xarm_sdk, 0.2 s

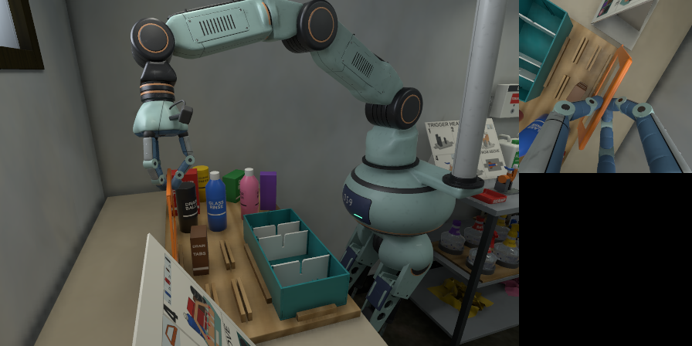R 639 192 257, 0 28 -96, 100 -1 0, 2, tips 0 -12 146, 6 5 144, -5 5 146. Base. Camera 616 726 455, -27 -90 -33, -96 29 0
arm.set_servo_cartesian([638.8, 192.2, 257.0, -179.8, -16.0, 89.3])
arm.set_gripper_position(12)
arm.move_thumb(0.0, -12.2, 146.0)
arm.move_index(5.5, 5.4, 144.0)
arm.move_middle(-4.6, 5.2, 145.6)
base.move(0.0, 0.0, 0.0)

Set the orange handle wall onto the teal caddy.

arm.set_servo_cartesian([633.8, 191.3, 302.0, -179.8, -16.0, 89.4])
arm.set_gripper_position(211)
arm.move_thumb(0.0, 18.3, 125.0)
arm.move_index(-24.3, -13.8, 115.1)
arm.move_middle(26.4, -15.9, 113.6)
base.move(-0.1, -0.2, 0.0)
